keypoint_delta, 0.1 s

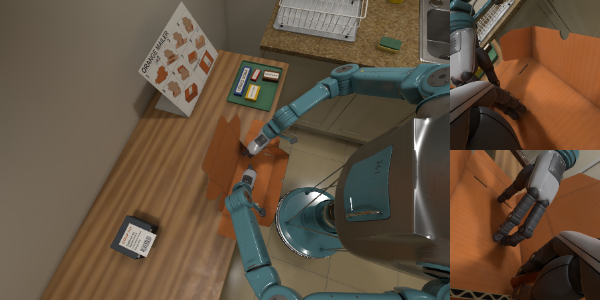R 51 835 325, -25 97 8, -76 -14 -64, 0, tips 13 42 124, 21 53 125, 4 54 126. L 33 846 197, -7 100 4, -33 2 -94, 92, tips 16 6 125, 21 -100 125, 4 -101 126. Base. Camera 1762, -6 92 38, 100 7 0

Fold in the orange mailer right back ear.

R503516496495498501494497502t507535481i498477488m501484492 L499509500502500502500500494t498495500i500500500m499497501 B500500500
